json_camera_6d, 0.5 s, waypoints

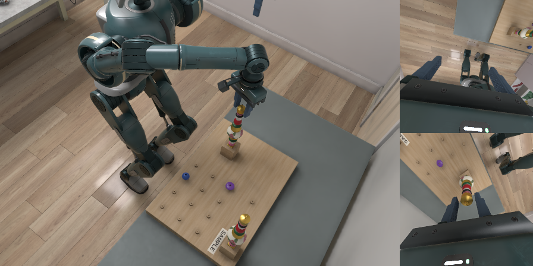R 132 -77 1059, -7 56 83, -58 -70 42, 38. L 216 -427 1118, -7 57 82, -57 65 -50, 110. Base. Camera 1118, 7 -57 -82
{"right": {"position": [0.132, -0.077, 1.059], "rotation": [-0.813, 0.448, -0.373, -0.579, -0.697, 0.424], "gripper": 0.038}, "left": {"position": [0.216, -0.427, 1.118], "rotation": [0.817, 0.506, -0.277, -0.573, 0.651, -0.499], "gripper": 0.110}, "base": [0.000, 0.000, 0.000]}

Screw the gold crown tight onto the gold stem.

{"right": {"position": [0.134, -0.097, 1.030], "rotation": [-0.813, 0.448, -0.373, -0.579, -0.697, 0.424], "gripper": 0.070}, "left": {"position": [0.216, -0.427, 1.118], "rotation": [0.817, 0.506, -0.277, -0.572, 0.651, -0.499], "gripper": 0.110}, "base": [0.000, 0.000, 0.000]}
